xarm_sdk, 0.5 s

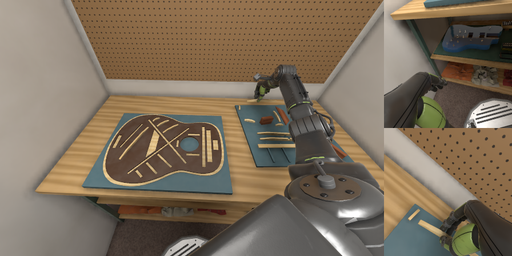R 512 -693 970, -1 0 -100, 88 -48 0, 4, tips 15 35 124, 24 54 126, 6 55 125, -10 42 57, -22 41 52. L 146 220 773, -8 -38 -92, -98 -13 14, 96, tips 15 12 123, 21 -106 124, 4 -106 125, -13 -107 122, -28 -104 102. Base. Head -29 46. Camera 91 -40 1434, 61 -33 -72, -48 -88 0
right.set_servo_cartesian([512.3, -693.1, 970.0, -179.8, 0.3, 61.2])
right.set_gripper_position(36)
right.move_thumb(15.2, 35.3, 124.2)
right.move_index(23.5, 54.0, 125.6)
right.move_middle(6.2, 54.8, 125.2)
right.move_ring(-10.3, 41.8, 57.4)
right.move_little(-21.5, 41.4, 52.0)
left.set_servo_cartesian([146.1, 220.1, 773.4, 171.3, -21.1, -79.3])
left.set_gripper_position(850)
left.move_thumb(15.0, 12.0, 123.1)
left.move_index(21.1, -105.7, 124.2)
left.move_middle(4.0, -106.2, 125.3)
left.move_ring(-12.5, -106.9, 121.6)
left.move_little(-28.1, -104.4, 102.2)
base.move(0.0, 0.0, 0.0)
head.move(-28.6, 45.7)

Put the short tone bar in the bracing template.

right.set_servo_cartesian([522.4, -637.9, 969.4, -179.9, 0.3, 66.3])
right.set_gripper_position(0)
right.move_thumb(16.3, 43.2, 122.0)
right.move_index(22.5, 49.2, 123.8)
right.move_middle(5.6, 51.3, 124.3)
right.move_ring(-10.5, 42.0, 57.1)
right.move_little(-21.2, 41.4, 52.0)
head.move(-28.5, 45.7)
